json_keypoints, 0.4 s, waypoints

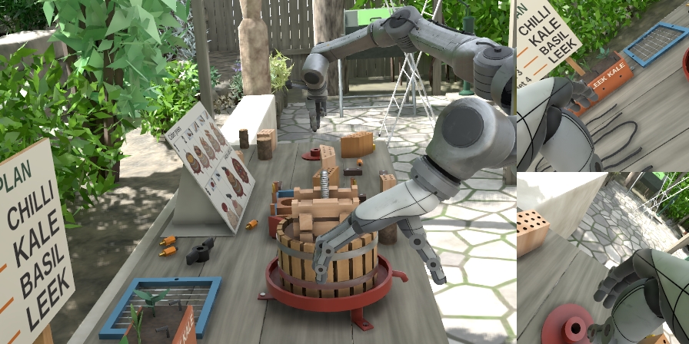R 383 -919 110, 0 0 -100, -29 -96 0, 30, tips 15 28 134, 25 74 135, 7 74 136, -11 43 71. L 587 387 204, 3 -1 -100, -96 27 -3, 104, tips 7 27 126, 25 -129 125, 7 -129 125, -12 -129 121. Base. Camera 833 1143 602, -11 -95 -29, -99 14 -7
{"right": {"points": [382.5, -918.5, 230.4, 390.2, -894.8, 110.4, 375.7, -942.3, 110.4], "thumb": [14.8, 27.9, 134.2], "index": [25.4, 73.8, 135.3], "middle": [7.3, 73.7, 135.5], "ring": [-10.6, 43.3, 71.2]}, "left": {"points": [583.4, 388.7, 323.5, 527.4, 403.7, 201.6, 646.6, 370.6, 205.5], "thumb": [6.8, 26.6, 125.6], "index": [25.2, -128.8, 124.6], "middle": [6.5, -128.5, 125.3], "ring": [-11.6, -129.2, 121.1]}, "base": [0.0, 0.0, 0.000]}

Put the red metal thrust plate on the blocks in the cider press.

{"right": {"points": [379.0, -917.6, 141.1, 389.8, -883.6, 21.2, 369.1, -951.6, 21.1], "thumb": [12.7, 17.3, 134.2], "index": [25.4, 84.3, 135.3], "middle": [6.8, 84.4, 135.6], "ring": [-10.6, 43.3, 71.3]}, "left": {"points": [583.6, 388.5, 323.4, 527.6, 403.5, 201.5, 646.7, 370.4, 205.4], "thumb": [7.2, 25.9, 125.9], "middle": [6.5, -128.5, 125.6], "ring": [-11.4, -130.1, 121.1]}}
